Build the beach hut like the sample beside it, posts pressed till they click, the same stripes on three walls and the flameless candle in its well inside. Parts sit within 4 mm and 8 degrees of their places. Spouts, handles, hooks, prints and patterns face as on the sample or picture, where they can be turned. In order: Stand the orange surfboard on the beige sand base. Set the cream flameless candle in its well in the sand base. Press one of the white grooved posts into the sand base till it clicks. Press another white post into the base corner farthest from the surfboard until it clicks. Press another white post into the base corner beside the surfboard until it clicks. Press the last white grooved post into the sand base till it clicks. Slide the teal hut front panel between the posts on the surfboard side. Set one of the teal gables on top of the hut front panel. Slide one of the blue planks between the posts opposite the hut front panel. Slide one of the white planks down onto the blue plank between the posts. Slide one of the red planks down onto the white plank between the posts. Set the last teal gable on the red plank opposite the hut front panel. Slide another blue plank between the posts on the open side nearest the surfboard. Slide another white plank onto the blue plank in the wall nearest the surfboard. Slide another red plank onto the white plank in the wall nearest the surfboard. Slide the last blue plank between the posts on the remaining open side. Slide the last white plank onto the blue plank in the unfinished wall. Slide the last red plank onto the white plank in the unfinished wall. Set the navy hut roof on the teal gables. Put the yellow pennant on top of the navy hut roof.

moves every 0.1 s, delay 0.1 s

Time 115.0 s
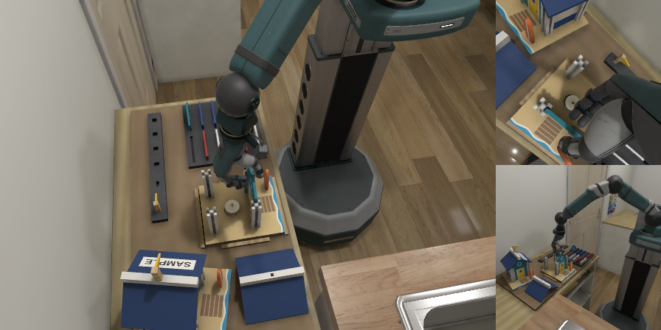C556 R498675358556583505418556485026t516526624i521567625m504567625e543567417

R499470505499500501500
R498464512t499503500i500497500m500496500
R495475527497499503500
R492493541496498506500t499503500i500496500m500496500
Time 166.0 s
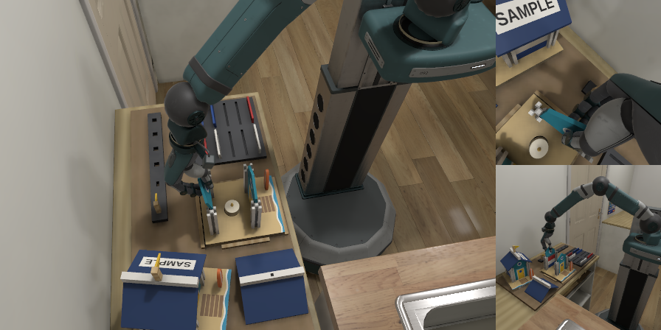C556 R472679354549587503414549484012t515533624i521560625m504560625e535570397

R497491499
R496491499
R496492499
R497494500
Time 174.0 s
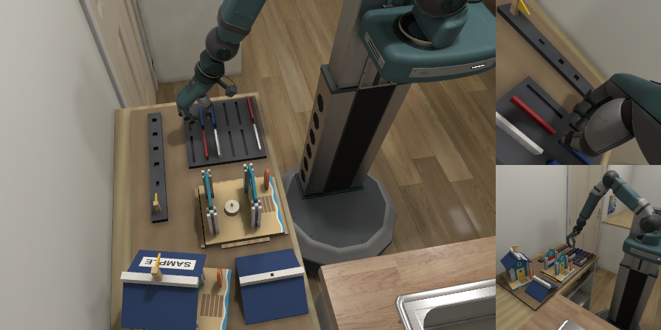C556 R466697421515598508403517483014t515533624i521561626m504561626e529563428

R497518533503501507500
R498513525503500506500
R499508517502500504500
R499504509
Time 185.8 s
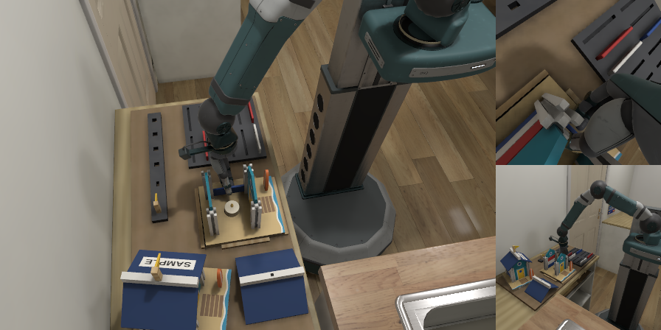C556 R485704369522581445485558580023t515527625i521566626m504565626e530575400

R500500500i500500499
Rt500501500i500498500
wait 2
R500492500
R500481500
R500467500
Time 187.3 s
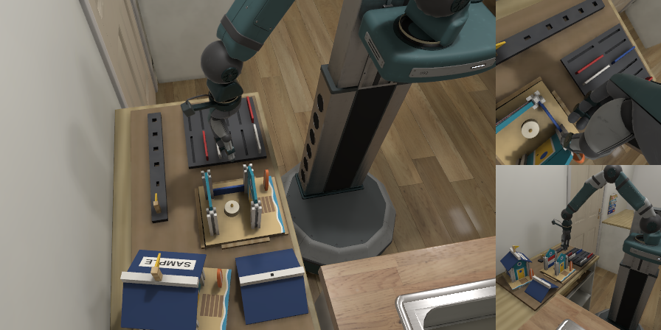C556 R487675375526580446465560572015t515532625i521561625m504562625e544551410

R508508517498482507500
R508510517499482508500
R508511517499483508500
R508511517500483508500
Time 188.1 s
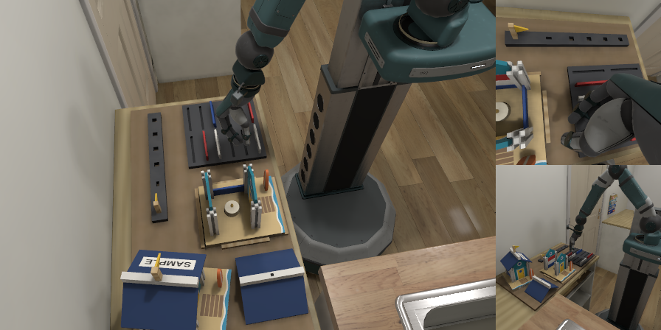C556 R494683390531586461422547540014t515532625i521561625m504561626e545549416

R508511517503484509500
R509511516504484509500
R509512516505484509500
R509513516505484509500
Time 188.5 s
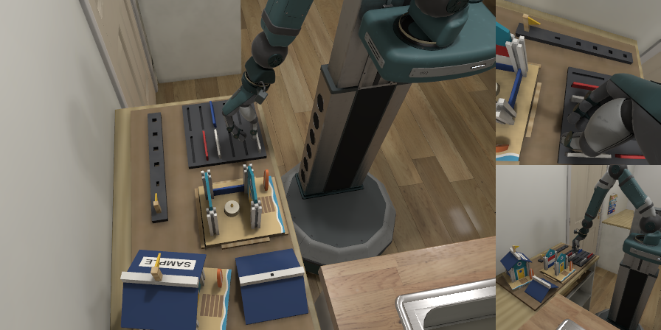C556 R498688397528592472408534522014t515532625i521561625m504561626e543549418

R509514516506484509500
R509516516506485509500
R508517516507485509500
R509518516507485509500
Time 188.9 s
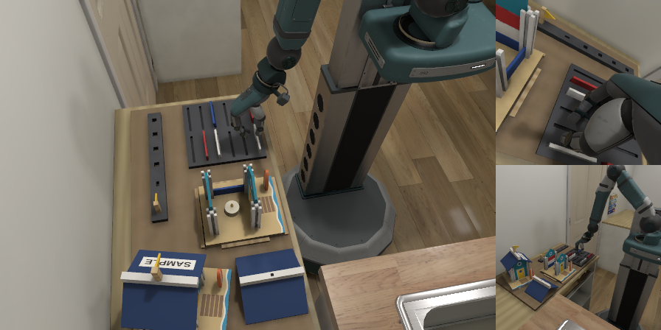C556 R501695405520597486402520502014t515532625i521561625m504561626e539553420

R508518514507487509500
R506515511506490507500
R505512508504493504500
R503506504502497502500
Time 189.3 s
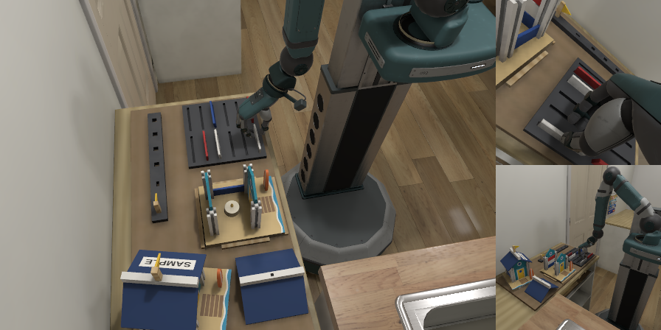C556 R504702410510599498402510486014t515532625i521561625m504561626e533559421

hold
hold
R500506500500500500500
R500512500
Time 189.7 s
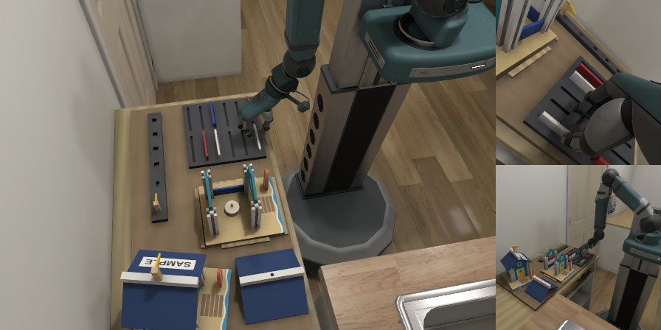C556 R504703411509600499402509484014t515532625i521561625m504561626e532561420

R499513500
R499511500
hold
R501502500
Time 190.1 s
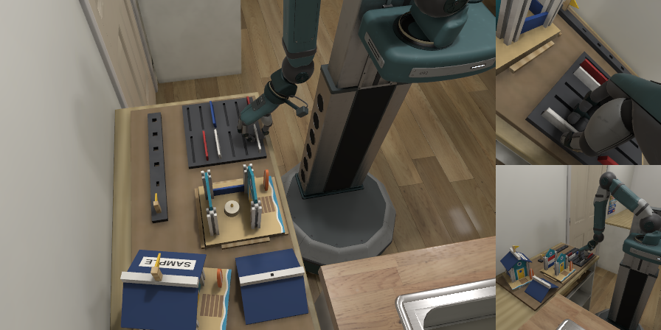C556 R504708411509600500402509484014t515532625i521561625m504561626e529565420

hold
Rt500505500i500497501m500495500
hold
Rt500505500i500496500m500494500
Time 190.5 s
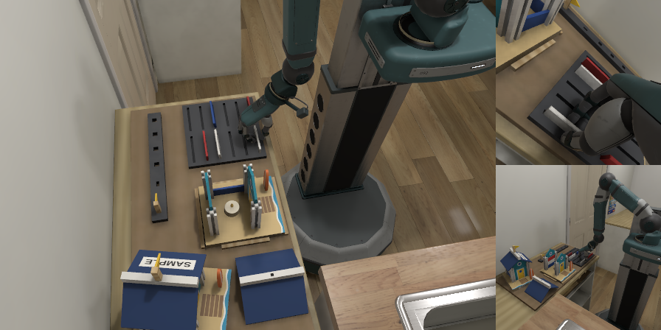C556 R504708411509600499402509484008t515535625i521559626m504558626e529565420

Rt500505500i500494500m500494500
Rt500505500i500494500m500494500
Rt500500499i500494500m500500499
Rt500504498i500498498m500498498
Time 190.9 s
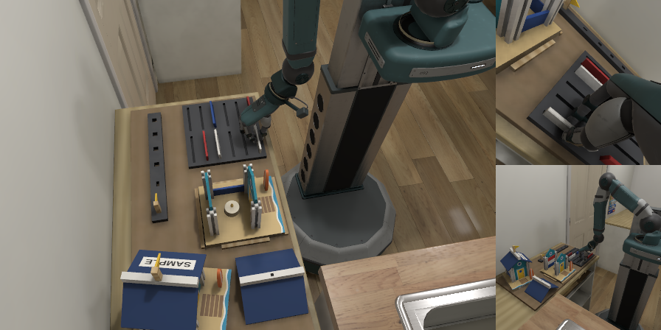C556 R504708411509600499402509484003t515537625i521555627m504555627e529565420

Ri500499498
hold
hold
hold
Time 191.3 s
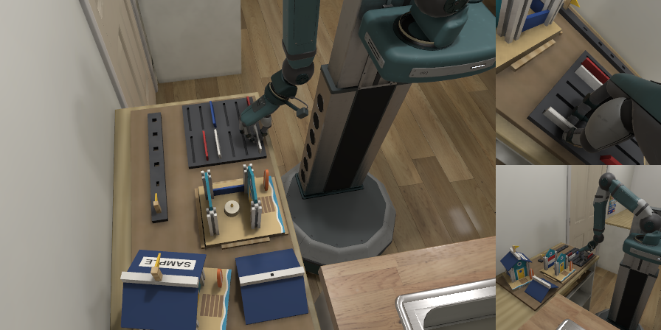C556 R504708411509600499402509484003t515537624i521555625m504555626e529565420

R500493500
R499486499499501500500
R497481496497505497500
R494479491494510494500
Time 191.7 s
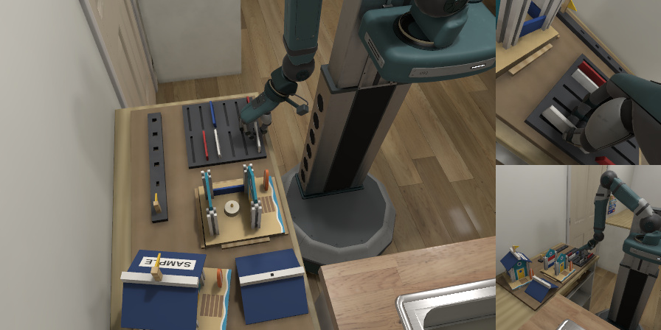C556 R504703410510599497401510487003t515537624i521556625m504555626e532560420

R492478488492513493500
R492479487492515493500
R492481487492515492500
R491482487493515492500
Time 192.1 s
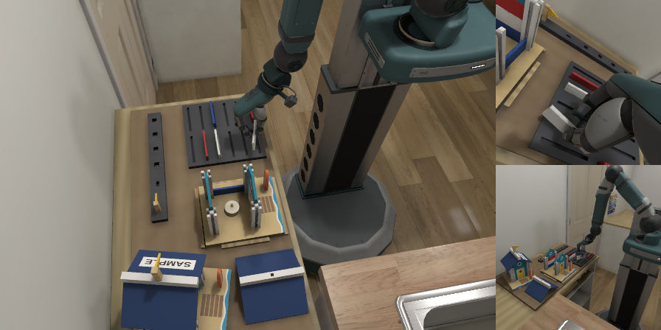C556 R501694405519597483402520506003t515537624i521556625m504555626e539552420

R491482487493516492500
R492482487494516492500
R493482487494516492500
R492482486494516493500
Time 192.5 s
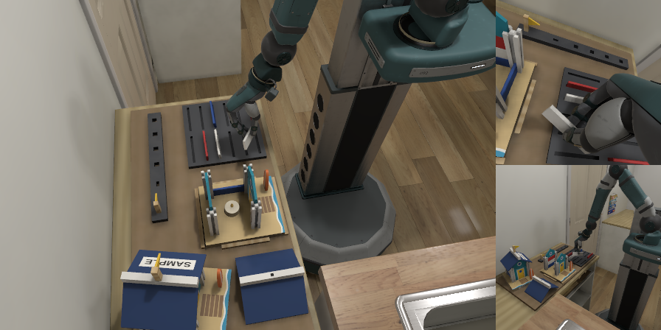C556 R498686399524592469409533526003t515537624i521556625m504555626e545548419

R492482486495516493500
R492482486496516492500
R492482486496516492500
R492482486496517493500
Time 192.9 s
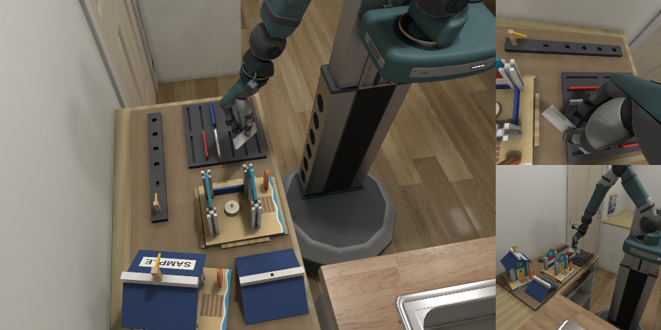C556 R494679392525587457422544544003t515537624i521556625m504555626e548545418

R493482486497517493500
R493483486497516492500
R492484485498517493500
R493487485498517493500
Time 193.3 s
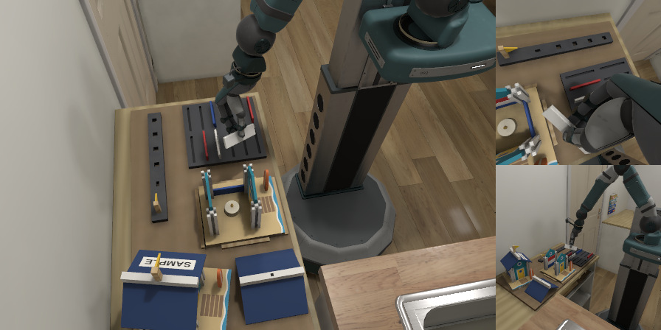C556 R491671386522582447440554559003t515537624i521556625m504555626e551543417

R493491485499517493500
R493495485499517493500
R493501485500517493500
R493507485500517493500
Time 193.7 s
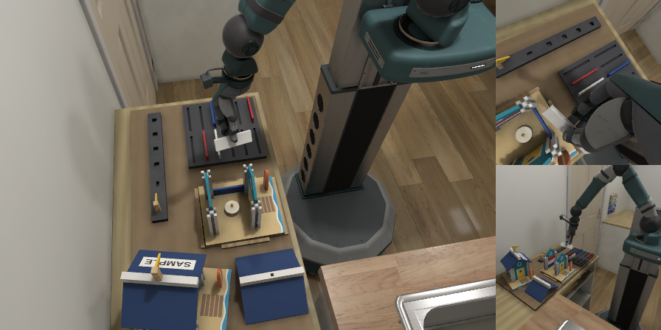C556 R487669379516580441463560571003t515537624i521556625m504555626e549545413

R493514485501516494500
R494518487501515495500
R496517490501511496500
R497513494501507498500
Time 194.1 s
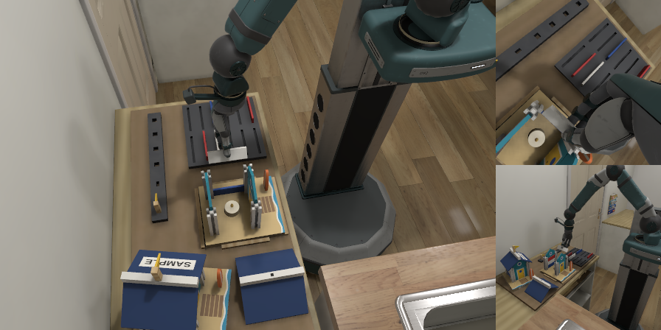C556 R485675374509579440484561578003t515537624i521556625m504555626e544552408

R499507497500504499500
hold
hold
hold
R500503500500497501500
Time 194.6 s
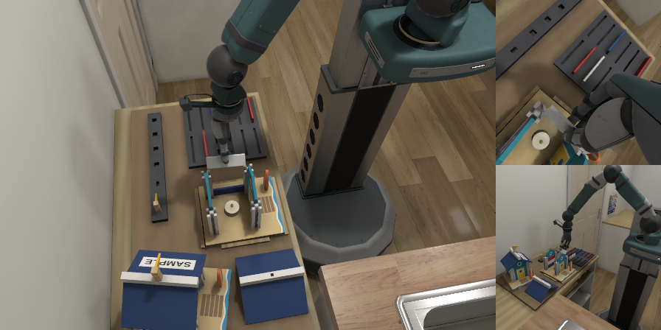C556 R484677373508580440487561579003t515537624i521556625m504555626e543553408

R499506500500495501500
R499506499500496500500
R500505497500498500500
R501505496
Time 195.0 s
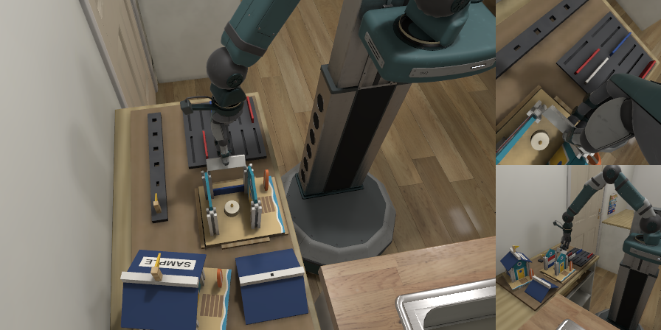C556 R484679373510580440483561578003t515537624i521556625m504555626e541555407

R501504497
R501502499
R502501500500499500500
R501502500
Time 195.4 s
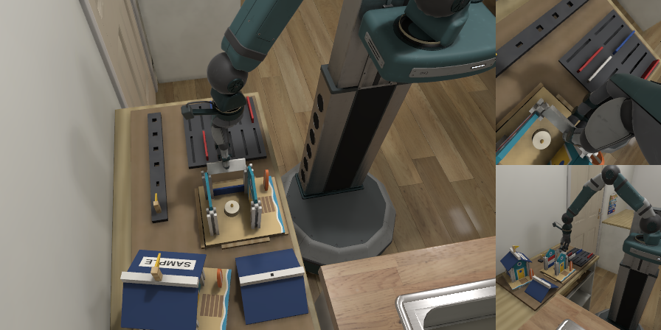C556 R484681372511580440482561578003t515537624i521556625m504555626e541555406

R500502499
R500502498
R500500497
R500500496
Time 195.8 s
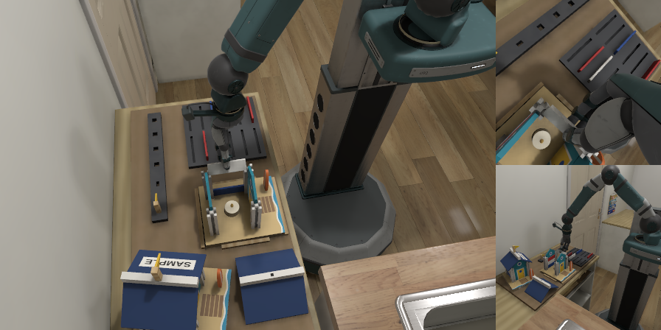C556 R485681371511579440482561577003t515538624i521556625m504555625e541556406

R500500496500499500500
R500501498
R500501500
R500501500
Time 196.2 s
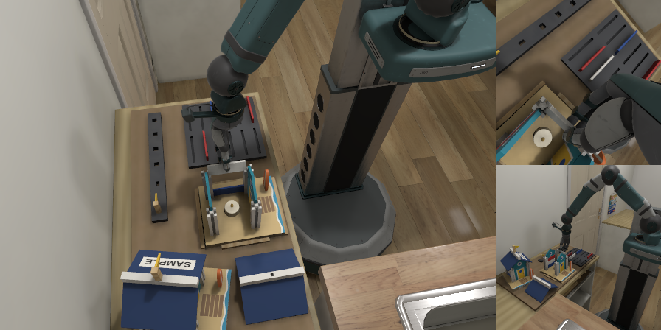C556 R485681371512580440481561577003t515537624i521556625m504555625e541556406

hold
hold
R500501498t501504499m500499500
R500501497i500498500
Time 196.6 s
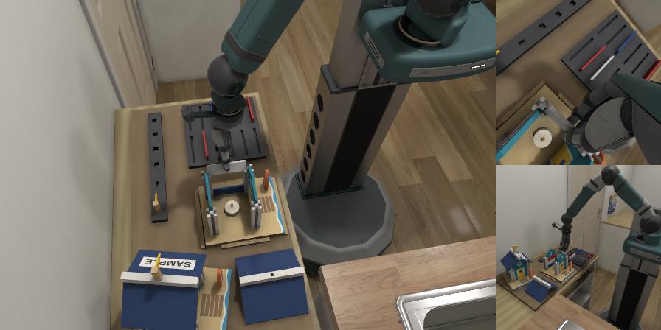C556 R485681371512580440481561577003t515537624i521555625m504555625e541556406

R501501496
R501502496t500504499
R500502496500499500500
R500501496t500504499
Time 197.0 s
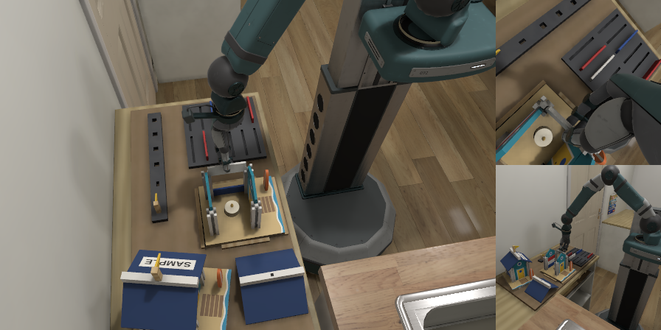C556 R485681370512580440481561577004t516536625i521556626m504555626e541556405

hold
Ri500498499
hold
hold
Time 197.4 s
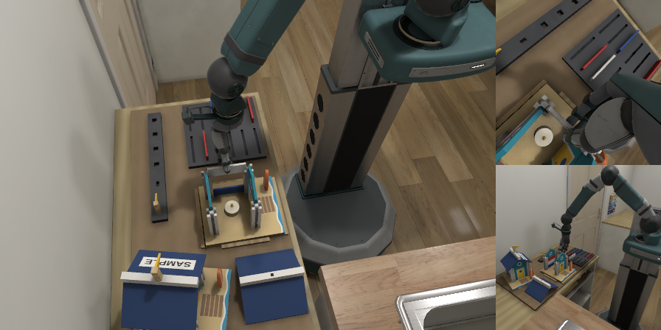C556 R485682370512580441481561577005t516536625i521556626m504556626e541557405

R501501496
R501501495
R501503495
R501506496
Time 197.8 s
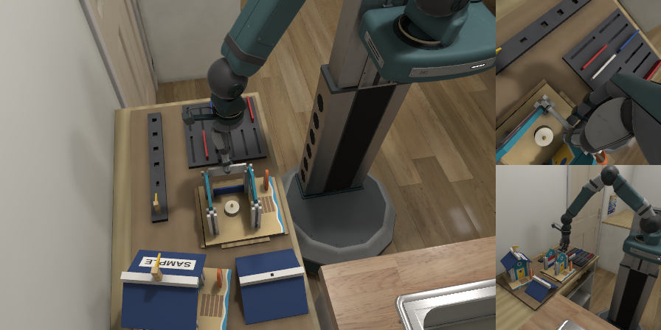C556 R485682370512580441481561577006t516536625i521556625m504557626e540557405

R500510496
R500513496
R500514497
R501514498
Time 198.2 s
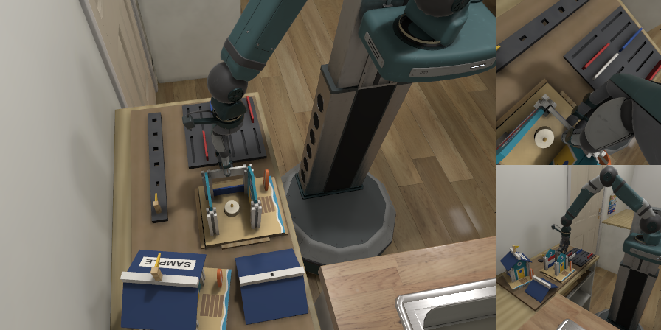C556 R485686369512580441481561577007t516535625i521556625m504557626e539559404

R501516498
R500517498
R500518498
R500518498
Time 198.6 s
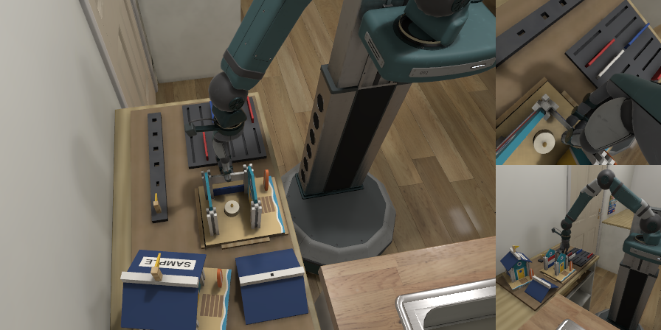C556 R485692370512580441481561577007t516534625i521555625m504557626e536563403

R500515498
R500512498t500504499i500499500
Rt500502500i500499500m500499500
Rt500499500i500501500m500501500
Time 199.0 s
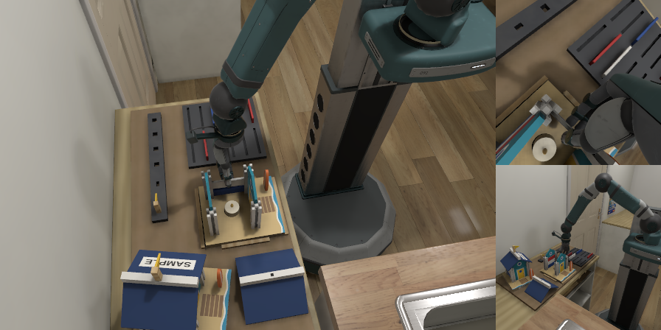C556 R485697370512580441481561577007t515534625i521555625m504556626e534566402

R500502498t500497500i500504500m500504500
Rt500495500i500506500m500506500
Rt500493499i500511500m500510500
Rt500495499i500512500m500507499
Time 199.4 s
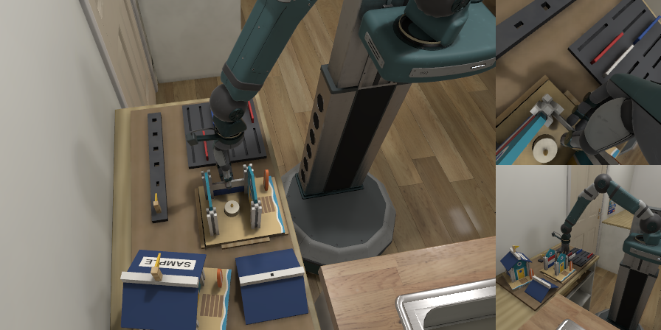C556 R485698369512580441481561577015t515530626i521559625m504561626e534567401

Rt500498499i500506500
Ri500501500
Rt500501500i500498500
hold
Rm500499500
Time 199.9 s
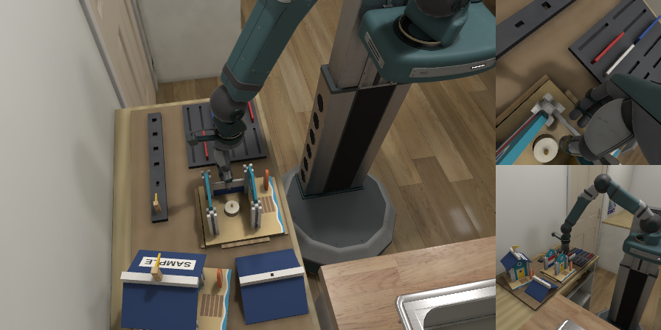C556 R485698369512580441481561577023t515528625i521566625m504566625e534567401

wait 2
R500491501500499501500
R499481502500498501500
R499467504500496501500
R498455505499495502500
